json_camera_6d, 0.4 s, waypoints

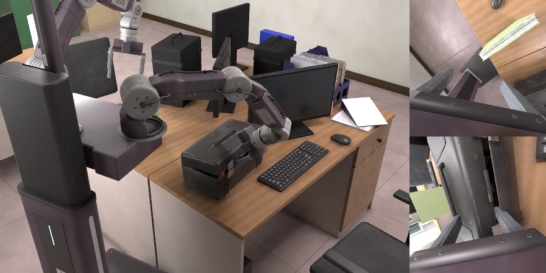R 100 61 1629, -59 33 73, 54 84 5, 77. L -318 -236 1701, -15 94 30, 99 14 8, 110. Camera 1058, -1 -85 -52
{"right": {"position": [0.100, 0.061, 1.629], "rotation": [0.600, -0.422, 0.680, 0.535, 0.843, 0.051], "gripper": 0.077}, "left": {"position": [-0.318, -0.236, 1.701], "rotation": [-0.031, -0.305, 0.952, 0.988, 0.137, 0.076], "gripper": 0.110}}

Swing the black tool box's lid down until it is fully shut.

{"right": {"position": [0.117, 0.056, 1.611], "rotation": [0.599, -0.423, 0.680, 0.525, 0.849, 0.065], "gripper": 0.076}, "left": {"position": [-0.317, -0.236, 1.700], "rotation": [-0.031, -0.305, 0.952, 0.988, 0.138, 0.076], "gripper": 0.110}}
